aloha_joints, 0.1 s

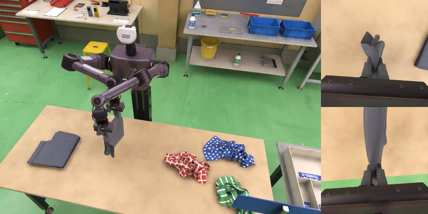R joints 123 18 -108 113 -71 25 4, 394 -27 1096, 0 0 -100, 0 -100 0, 9. L joints 116 -10 -126 57 -70 43 -19, 573 -37 1096, 0 0 -100, 8 -100 0, 11. Torso joints 799. Base. Camera 1318 448 2217, -68 -13 -72, -19 98 1
[2.031, -0.178, -2.192, 0.988, -1.215, 0.754, -0.327, 0.10, 2.139, 0.320, -1.890, 1.980, -1.233, 0.437, 0.078, 0.08, 0.799, 0.000, 0.000, 0.000]

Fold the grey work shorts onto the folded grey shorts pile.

[2.032, -0.178, -2.192, 0.989, -1.217, 0.755, -0.327, 0.05, 2.139, 0.318, -1.889, 1.980, -1.233, 0.437, 0.079, 0.05, 0.799, 0.000, 0.000, 0.000]
